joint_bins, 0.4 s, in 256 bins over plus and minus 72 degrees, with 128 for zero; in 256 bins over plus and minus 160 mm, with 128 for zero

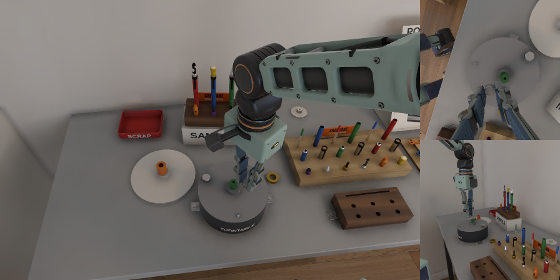R joints 10 2 -5 120 1 59 -101, 381 -92 143, 0 0 -100, 100 -8 0, 19. Torso joints 242. Base. Camera 183 225 695, 45 -47 -76, -73 -68 -2

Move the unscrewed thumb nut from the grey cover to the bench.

132 138 119 117 130 129 193 20 128 128 128 128
